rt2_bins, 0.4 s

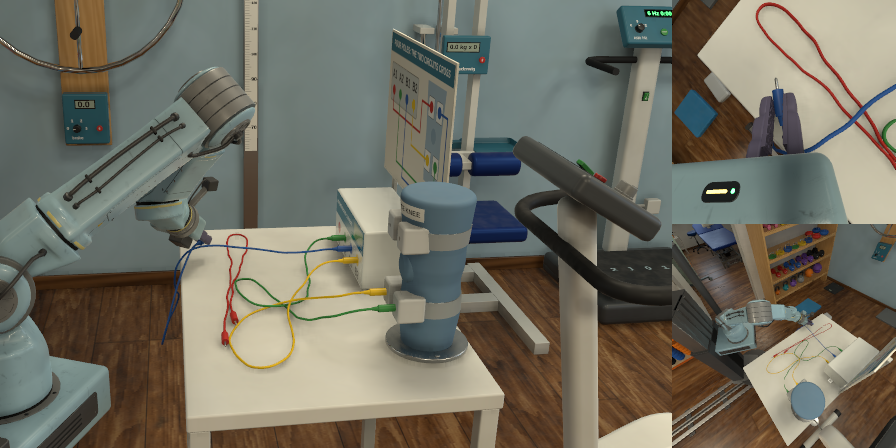R 616 -77 51, 76 -13 -64, -18 -98 -2, 11. Base. Camera -817 -719 673, 91 23 -35, 26 -96 4

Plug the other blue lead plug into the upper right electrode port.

0 88 77 156 127 129 97 255 128 128 128
